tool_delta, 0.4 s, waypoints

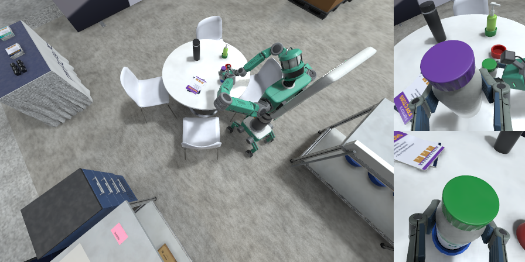R 260 1328 1166, -75 55 36, 44 1 90, 53. L 215 1139 1031, -21 50 84, 97 0 24, 54. Base. Camera 2160, -3 94 35, 100 3 0

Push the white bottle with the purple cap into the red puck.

R483496511500500500491 L500500500500500500490 B500500500
